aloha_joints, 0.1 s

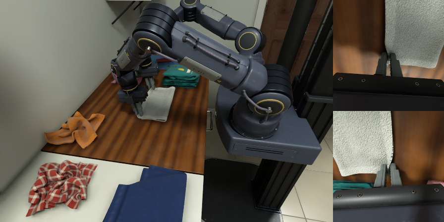R joints 22 65 46 83 -62 76 -46, 506 -150 816, -18 0 -98, 98 1 -18, 8. L joints -2 60 18 81 -37 62 -50, 501 72 815, -18 0 -98, -98 0 18, 7. Torso joints 503. Base. Camera 229 719 1349, 18 -78 -61, -98 -21 -3
[-0.040, 1.053, 0.318, 1.406, -0.648, 1.091, -0.880, 0.07, 0.387, 1.130, 0.800, 1.450, -1.077, 1.324, -0.810, 0.08, 0.503, 0.000, 0.000, 0.000]

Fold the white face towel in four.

[-0.039, 1.048, 0.316, 1.424, -0.649, 1.080, -0.873, 0.02, 0.393, 1.124, 0.798, 1.468, -1.077, 1.315, -0.802, 0.08, 0.503, 0.000, 0.000, 0.000]
